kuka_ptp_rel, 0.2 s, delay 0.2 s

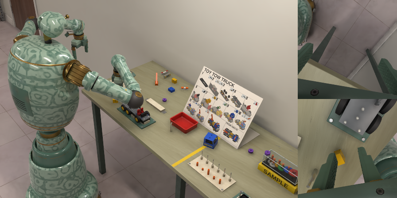R joints 55 48 -51 129 123 -141 -2, 384 -218 103, 0 -1 -100, -83 -55 1, 36. L joints 98 52 -90 109 123 -108 13, 479 244 151, 0 0 -100, 98 19 0, 110. Torso joints 277. Base. Camera -928 -1592 1410, 61 54 -58, 66 -75 0

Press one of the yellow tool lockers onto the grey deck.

R: PTP_REL {A1 0.18, A2 -2.33, A3 -2.65, A4 -2.18, A5 -3.35, A6 1.63, A7 -5.04}
L: PTP_REL {A1 -0.26, A2 -0.08, A3 -0.02, A4 -0.15, A5 -0.24, A6 0.16, A7 -0.15}
SET_torso({t1 1.4})
